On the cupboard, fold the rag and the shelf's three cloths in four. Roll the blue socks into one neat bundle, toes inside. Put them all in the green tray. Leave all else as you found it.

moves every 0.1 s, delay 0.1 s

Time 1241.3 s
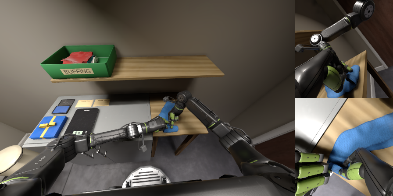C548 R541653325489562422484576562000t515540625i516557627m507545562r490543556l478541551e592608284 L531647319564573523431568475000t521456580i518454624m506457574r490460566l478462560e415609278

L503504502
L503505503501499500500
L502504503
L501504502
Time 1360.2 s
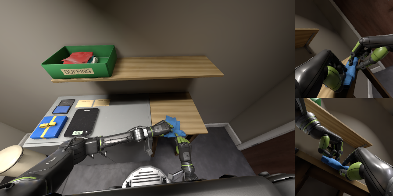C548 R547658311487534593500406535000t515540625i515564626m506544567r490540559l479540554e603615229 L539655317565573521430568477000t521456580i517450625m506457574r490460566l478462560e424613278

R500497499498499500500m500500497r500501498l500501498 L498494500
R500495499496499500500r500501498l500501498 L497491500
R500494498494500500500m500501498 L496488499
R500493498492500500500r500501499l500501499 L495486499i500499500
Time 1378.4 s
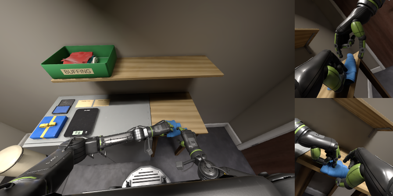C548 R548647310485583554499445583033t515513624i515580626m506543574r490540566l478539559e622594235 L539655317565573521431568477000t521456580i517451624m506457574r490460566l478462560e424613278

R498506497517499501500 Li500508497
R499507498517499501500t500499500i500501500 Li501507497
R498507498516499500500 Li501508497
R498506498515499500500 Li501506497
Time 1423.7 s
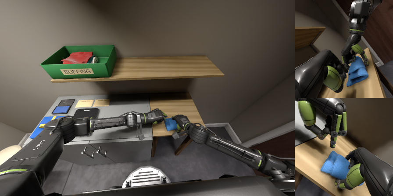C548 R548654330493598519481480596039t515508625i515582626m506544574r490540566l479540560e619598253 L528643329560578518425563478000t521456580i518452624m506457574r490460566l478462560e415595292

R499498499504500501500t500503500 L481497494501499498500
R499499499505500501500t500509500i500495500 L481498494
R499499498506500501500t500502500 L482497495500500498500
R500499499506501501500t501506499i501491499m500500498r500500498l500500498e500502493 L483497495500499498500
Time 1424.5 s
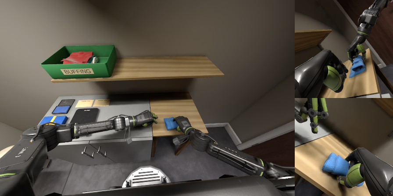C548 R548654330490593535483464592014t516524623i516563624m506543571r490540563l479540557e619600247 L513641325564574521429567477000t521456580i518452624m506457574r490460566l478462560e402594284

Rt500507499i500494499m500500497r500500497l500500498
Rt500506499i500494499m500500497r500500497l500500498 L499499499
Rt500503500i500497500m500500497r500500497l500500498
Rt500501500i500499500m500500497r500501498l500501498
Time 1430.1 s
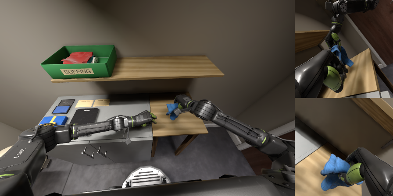C548 R546624345491597523483475595005t515531624i516557625m507545563r490543556l478542551e619592267 L512641325564574521429567477000t521456580i518452624m506457574r490460566l478462560e401594282

R499501499504500501500
R499503499507500502500e502502492
R499505500510500502500
R499508500512500502500
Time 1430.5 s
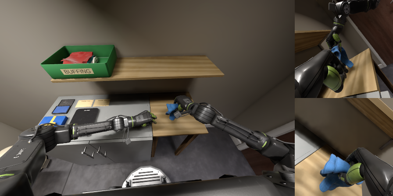C548 R546625345489594531484467593005t515531624i516557625m507545563r490543556l478542551e620592265 L512641325564574521429567477000t521456580i518452624m506457574r490460566l478462560e401594282

R499509500513500502500
R499509500512500502500
R499509500511500502500
R499509500509500502500
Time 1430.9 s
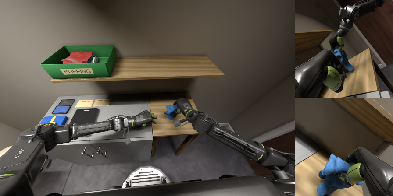C548 R546628346487588546485452587004t516531624i516557625m507545563r490543556l478542551e619597257 L512641325564574521430567477000t521456580i518452624m506457574r490460566l478462560e401594283

R499509499506500501500e495508490
R500507497
R500506495499501500500
R500506492497501500500
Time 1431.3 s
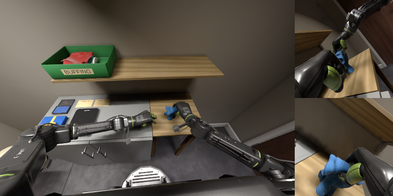C548 R546633346485583554486445582004t516531624i516557625m507545563r490543556l478542551e617601252 L512641325564574521430567477000t521456580i518452624m506457574r490460566l478462560e401594283

R500505489496500499500
R500505487495500499500
R500506486495500499500
R500506487494499499500
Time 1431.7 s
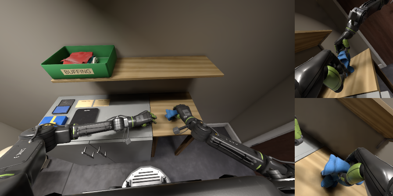C548 R547636342487587548486450586004t516531624i516557625m507545563r490543556l478542551e618600251 L512641325564574521430567477000t521456580i518452624m506457574r490460566l478462560e401594283

R500506488494500499500
R500506489494500498500
R500507489493500498500
R500507490492500498500
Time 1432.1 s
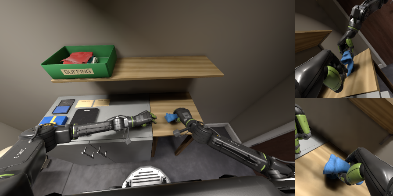C548 R547640336488591540485459590004t516531624i516557625m507545563r490543556l478542551e619598251 L512641325564574521430567477000t521456580i518452624m506457574r490460566l478462560e401594283

R500509489491500499500
R500509490491500499500
R500508491491500498500
R500507491491500498500
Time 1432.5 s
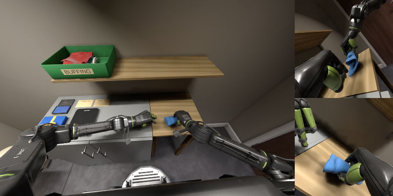C548 R547644332490596527484472595004t516531624i516557625m507545563r490543556l478542551e620597253 L512641325564574521429567477000t521456580i518452624m506457574r490460566l478462560e401594283

R500506492492500498500
R500504494495500499500
R500502496497500499500
hold
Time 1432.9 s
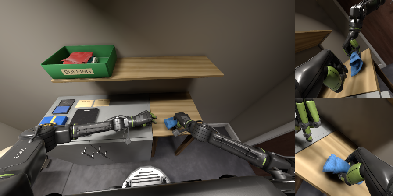C548 R547647329492598518484481597004t516531624i516557625m507545563r490543556l478542551e620596255 L512641325564574521430567477000t521456580i518452624m506457574r490460566l478462560e401594283

R499499499
hold
hold
R499499500498500500500
R499500501495500499500
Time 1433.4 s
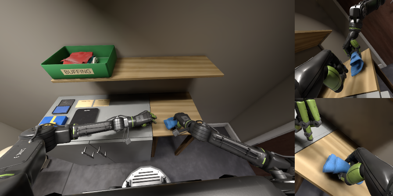C548 R547648328492598516484483597004t516531624i516557625m507545563r490543556l478542551e620596255 L512641325564574521430567477000t521456580i518452624m506457574r490460566l478462560e401594283

R499501503492499498500
R499501504489499498500
R499502504486500498500i501490497
R499502504484499497500
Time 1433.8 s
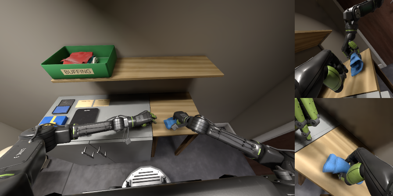C548 R547649329495600502483497598004t516531624i516556625m507545563r490543556l478542551e619596260 L512641325564574521429567477000t521456580i518452624m506457574r490460566l478462560e401594283

R499502505483499496500
R498502505483499497500
R498502504483499497500
R499501503484500497500i502490497
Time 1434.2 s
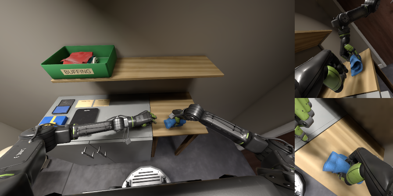C548 R547650330498598479482520596004t515531624i516556625m507545563r490543556l478542551e614597270 L512641325564574521429567477000t521456580i518452624m506457574r490460566l478462560e401594282

R499501502485500497500
R498501500485500497500
R498501499485500496500t500512497
R499502499484500496500t501512497i501490496
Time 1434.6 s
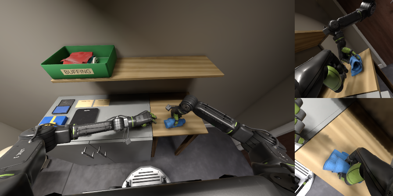C548 R547651331502590456483544588004t515531624i517556625m507545563r490543556l478542551e607599279 L512641325564574521429567477000t521456580i518452624m506457574r490460566l478462560e401594282

R499502499483500496500
R499501499483500496500
R499501498485500497500
R499501498486500497500
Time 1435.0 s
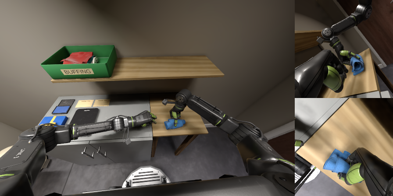C548 R546651329507573432486568572004t515531624i516555625m507545563r490543556l478542551e599599287 L512641325564574521430567477000t521456580i518452624m506457574r490460566l478462560e401594282

R499501498487500497500
R499501498490500498500
R499500498493500498500
R500500498495500498500
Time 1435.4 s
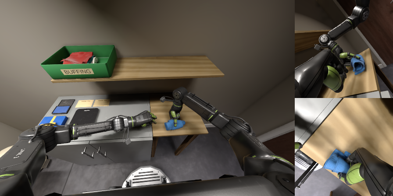C548 R546651328510560420489580559004t515531624i516555625m507545563r490543556l478542551e593600292 L512641325564574521430567477000t521456580i518452624m506457574r490460566l478462560e401594282

hold
hold
hold
hold
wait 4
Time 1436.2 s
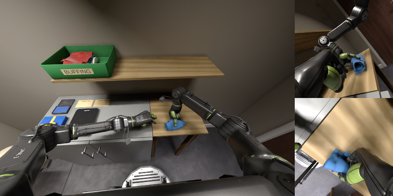C548 R546651328510557419489582556004t515531624i516555624m507545563r490543556l478542551e591600293 L512641325564574521430567477000t521456580i518452624m506457574r490460566l478462560e401594282

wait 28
L502498499
L505497498
L510497497499500501500
L514496496499501502500
L517495496500501502500
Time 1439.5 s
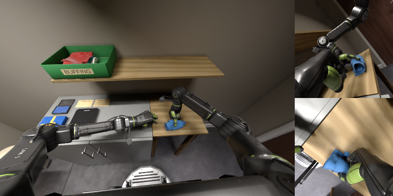C548 R546651328510557419489582556004t515531624i516555624m507545563r490543556l478542551e591600293 L514641324564574521429567477000t521456580i518452624m506457574r490460566l478462560e403595283

L519495496500501502500
L520494496499501502500
L521494497499501502500
L520495497500501502500
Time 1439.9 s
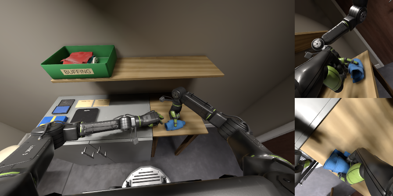C548 R546651328510557419489582556004t515531624i516555624m507545563r490543556l478542551e591600293 L523639323562577518427564477000t521456580i518452624m506457574r490460566l478462560e408595286

L519495497500501502500
L516496497
L513497498500500501500
L510500499
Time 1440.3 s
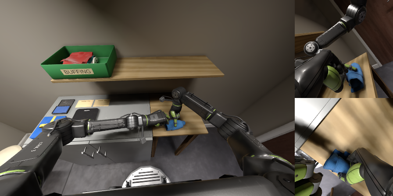C548 R546652328510557419489582556004t515531624i516555624m507545563r490543556l478542551e591600293 L531637322560578517425562478000t521456580i518452624m506457574r490460566l478462560e414596290

L508503501
L506507502
L505509503
L504509504
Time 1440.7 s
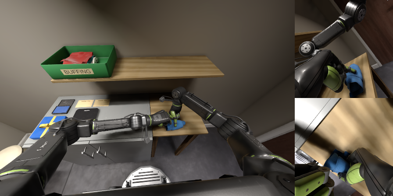C548 R546652328510557419489582556004t515531624i516555624m507545563r490543556l478542551e591600293 L535639323559579517424562478000t521456580i518452625m506457574r490460566l478462560e419597291

L503509503
L501509502
L499509502
L499509503
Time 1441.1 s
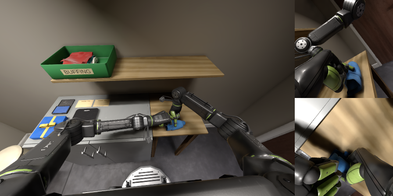C548 R546652328510557419489582556004t515531624i516555624m507545563r490543556l478542551e591600293 L537643324559579517424562478000t521456580i518452624m506457574r490460566l478462560e422599291

L499509502
L499509502
L500508502
L500507502i499500500
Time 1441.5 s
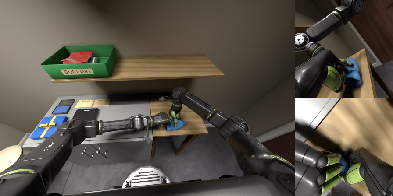C548 R546652328510557419489582556004t515531624i516555625m507545563r490543556l478542551e591600293 L537648326559579517424562478000t521456580i518452625m506457574r490460566l478462560e423600291

L499507501
L499505500
L499503500
hold
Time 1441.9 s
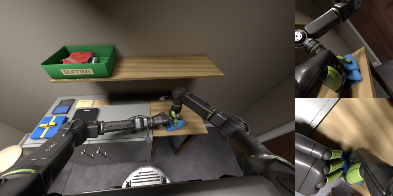C548 R546652328510557419490582556004t516532624i516556625m507545563r490543556l478542551e591600293 L537651327559579517424562478000t521456580i517453624m506457574r490460566l478462560e425600291

Li500499500
hold
hold
hold
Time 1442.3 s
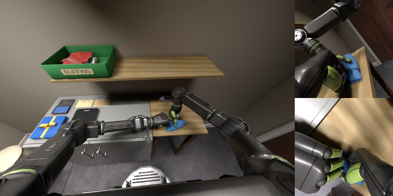C548 R546652328510557419490582556004t516532624i516557625m507545563r490543556l478542551e591600293 L537652327559579517424562478000t521456580i518454624m506457574r490460566l478462560e425600291

Li499497501
R499498499
R499497498 Li499496501
R499496498t500511497i502490497 Li499496501
R499496497t500507498i501495498m500500503r500499503l501498502
R499495497t499499500i499505500m500497506r500499504l501498506
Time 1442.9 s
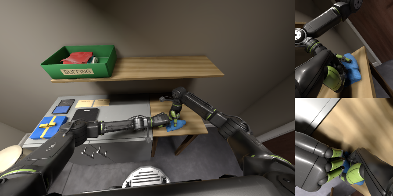C548 R546651327510557419490582556004t516532624i516557625m507545563r490543556l478542551e591600293 L537652327559579517424562478000t521456580i518454624m506457574r490460566l478462560e425600291

R499494496t499496500i499507500m500499510r500499506l501498507 Li499495502
R499494496t499492500i500509500m500500508e504496502
R499495497500500501500t499492500i500507499m499501506e505494503 Li499495501
R499496497t499492500i500508499m499501504r500500502l500500502e503495502
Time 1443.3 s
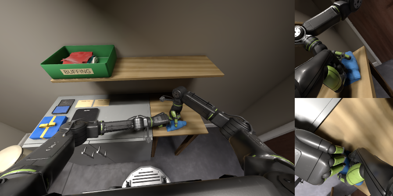C548 R546649326510557419490582556012t515528624i515567626m507543572r490541562l479539558e592598293 L537652327559579517424562478000t521456580i517452625m506457574r490460566l478462560e425600291

R499497498t500496500i500506499m499501503r500500502 Li499498501
R499497499501500500500t500497500i500504500r500500502 Li499498501
R499498500502500500500t500499500m500500501 Li499500500
R499499503503500501500t500499500i500501500r500499501
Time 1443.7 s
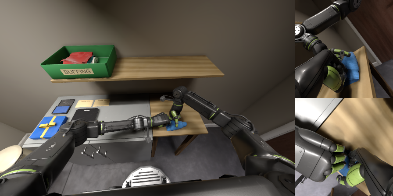C548 R546648326510558419489581557024t515521624i515577625m506544577r490541565l478539560e594597293 L537652327559579517424562478000t521456580i517450625m506457574r490460566l478462560e425600291

R499499505505500501500i500499500m501500499 Li500501500
R500499506508500501500t500499500i500499500m500500498
R500499507509500501500 Li500501500
R500499506509500502500t500498500m500499499 Li500501500
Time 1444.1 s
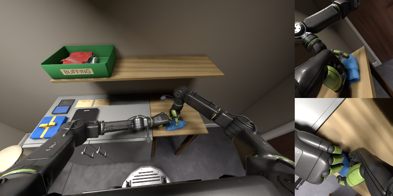C548 R546649329509565425487576564025t515520624i515577625m506544575r490540566l478539560e595597292 L537652327559579517424562478000t521456580i517451625m506457574r490460566l478462560e425600291

R500499504509500502500i500499500 Li500501500
R500498502510500502500t500497500i500501500 Li500501500
R501497501510500502500
R501497499510500502500t501496500i500503500 L499499499
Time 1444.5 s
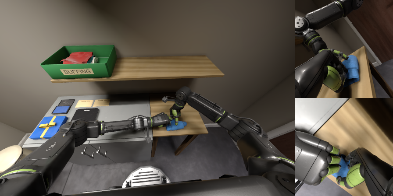C548 R546649332507576435485565575027t515518624i515577625m506543575r490540566l478539560e599597289 L537652327559579517424562478000t521456580i517452625m506457574r490460566l478462560e425600291

R501497499510500502500
R501498499511499502500t500496500i500504500
R501497498512499502500
R502497497512499503500t500496500i500504500
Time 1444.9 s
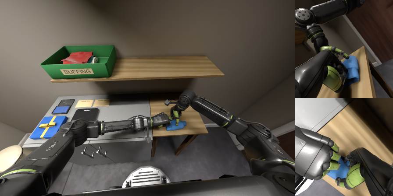C548 R547649332505586449483551584033t515514624i515580625m506543575r490540566l478539560e604596285 L537652327559579517424562478000t521456580i517452625m506457574r490460566l478462560e425600291

R502497498512499503500
R502498498512500502500t500496500i500504500
R503498496512500503500
R504497494513499503500t500496500i500504500
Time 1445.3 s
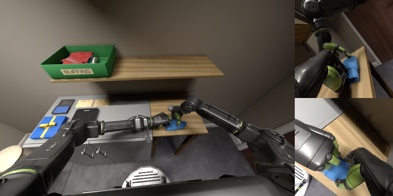C548 R548648332502594465480534592039t515509624i515585625m506543575r490540566l478539560e610595278 L537652327559579517424562478000t521456580i517452625m506457574r490460566l478462560e425600291

R505497493514499503500
R506497493514499503500t500495500i500504500
R506497494513499503500
R507497496512500503500t500498500i500501500
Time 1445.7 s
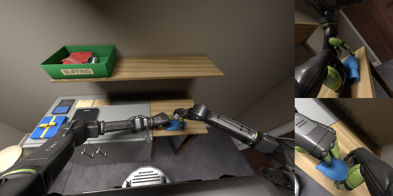C548 R551648331498599486478514597046t515505624i515589625m506543575r490540566l478539560e618592268 L537652327559579517424562478000t521456580i517452625m506457574r490460566l478462560e425600291

R509498497511500503500
R512498498511499503500t500501500i500499500
R514498499512499503500
R515498499511500503500t500503500i500496500m500500499
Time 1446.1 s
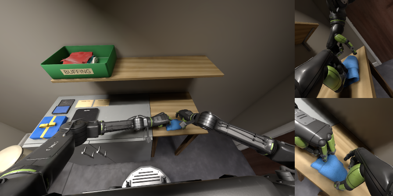C548 R556647331494600503477495597047t515504624i515589625m506543575r490540566l478539560e623588260 L537652327559579517424562478000t521456580i517452625m506457574r490460566l478462560e425600291

R514499499510500502500t500501500i500499500
R511499499508499502500t500501500i500499500
R508499499505499502500t500501500
R505499499503500501500
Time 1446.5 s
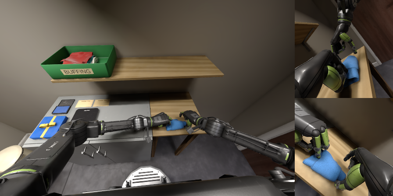C548 R561647332490598517476481595045t515506624i515587625m506543574r490540566l478539560e627582253 L537652327559579517424562478000t521456580i517452625m506457574r490460566l478462560e425600292

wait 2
Rm500500501
hold
R500499499t500501500i500497500
R503499499t500506500i500493500m500500498r500500499l500500499
